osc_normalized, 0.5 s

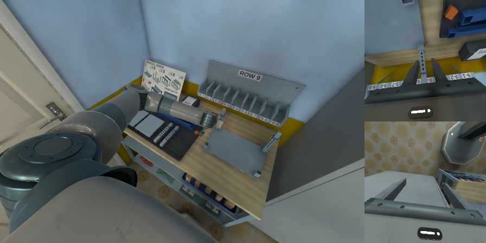R 360 -495 1041, 0 0 -100, 0 100 0, 128. L 719 188 919, 71 0 -70, 0 100 0, 40. Base. Head 34 49. Camera 119 42 1576, 54 37 -75, 56 -83 0

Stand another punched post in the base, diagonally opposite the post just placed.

[0.000, 0.000, 0.000, 0.000, 0.000, 0.000, -1.00, -0.289, 0.349, -0.124, -0.006, 0.556, 0.000, 0.37, 0.000, 0.000, 0.000, 0.000, 0.000]
